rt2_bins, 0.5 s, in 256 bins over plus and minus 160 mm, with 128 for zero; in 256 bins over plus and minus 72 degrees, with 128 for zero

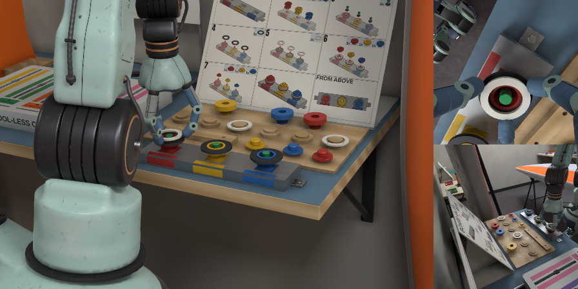R 278 201 910, 0 0 -100, 96 27 0, 49, tips 0 -33 147, 28 16 147, -28 17 147. Camera -546 -739 1431, 65 64 -41, 69 -72 -4

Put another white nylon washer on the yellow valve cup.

0 128 128 128 128 128 128 135 128 121 128 133 131 128 123 131 128
